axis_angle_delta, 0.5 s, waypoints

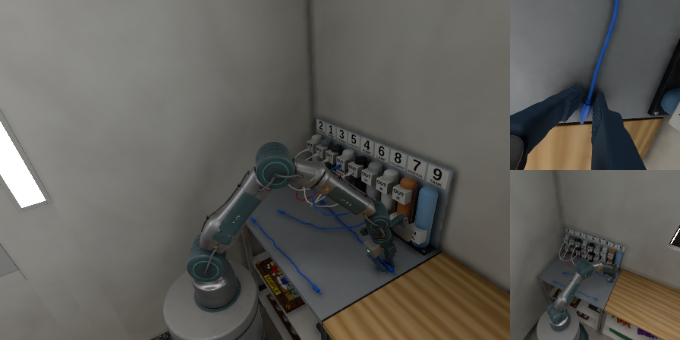R 609 -245 14, 29 -4 -96, 95 -12 29, 21. Base. Camera -55 -765 867, 33 82 -48, 89 -43 -13

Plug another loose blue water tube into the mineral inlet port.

position: -0.1 0.0 -0.6; rotation: 0.11 -0.99 -0.02 0.3; gripper: 1.7
base: 0.0 0.0 0.0
